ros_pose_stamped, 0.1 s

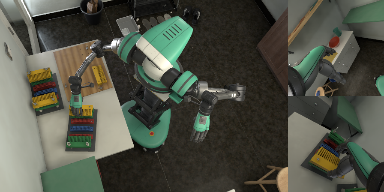R 460 -255 165, 0 -1 -100, 74 68 0, 83, tips 15 -2 124, 21 96 126, 4 95 125, -13 96 122, -28 97 106. L 198 401 482, 1 0 -100, -87 -50 -1, 96, tips 15 12 123, 21 -106 124, 4 -106 125, -13 -107 122, -28 -104 102. Base. Camera 727 388 1766, -35 -22 -91, -65 75 7
right_pose: {position: {x: 0.4603, y: -0.2545, z: 0.1649}, orientation: {x: 0.402, y: 0.915, z: -0.003, w: 0.004}}
right_gripper: {position: 0.0828}
right_thumb: {thumb_x: 0.0154, thumb_y: -0.0023, thumb_z: 0.1240}
right_index: {index_x: 0.0210, index_y: 0.0956, index_z: 0.1259}
right_middle: {middle_x: 0.0038, middle_y: 0.0954, middle_z: 0.1254}
right_ring: {ring_x: -0.0126, ring_y: 0.0961, ring_z: 0.1217}
right_little: {little_x: -0.0281, little_y: 0.0970, little_z: 0.1062}
left_pose: {position: {x: 0.1976, y: 0.4011, z: 0.4819}, orientation: {x: -0.865, y: 0.502, z: -0.004, w: 0.001}}
left_gripper: {position: 0.0960}
left_thumb: {thumb_x: 0.0151, thumb_y: 0.0120, thumb_z: 0.1231}
left_index: {index_x: 0.0211, index_y: -0.1057, index_z: 0.1242}
left_middle: {middle_x: 0.0040, middle_y: -0.1062, middle_z: 0.1253}
left_ring: {ring_x: -0.0125, ring_y: -0.1069, ring_z: 0.1215}
left_little: {little_x: -0.0281, little_y: -0.1044, little_z: 0.1022}
base: {forward: 0.0000, left: 0.0000, turn_left: 0.000}

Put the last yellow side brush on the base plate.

right_pose: {position: {x: 0.4600, y: -0.2545, z: 0.1800}, orientation: {x: 0.402, y: 0.916, z: -0.003, w: 0.002}}
right_gripper: {position: 0.0827}
right_thumb: {thumb_x: 0.0154, thumb_y: -0.0028, thumb_z: 0.1240}
right_index: {index_x: 0.0211, index_y: 0.0962, index_z: 0.1258}
right_middle: {middle_x: 0.0037, middle_y: 0.0958, middle_z: 0.1254}
right_ring: {ring_x: -0.0126, ring_y: 0.0967, ring_z: 0.1217}
right_little: {little_x: -0.0281, little_y: 0.0974, little_z: 0.1063}
left_pose: {position: {x: 0.1977, y: 0.4011, z: 0.4818}, orientation: {x: -0.865, y: 0.502, z: -0.004, w: 0.001}}
base: {forward: 0.0000, left: 0.0001, turn_left: 0.000}
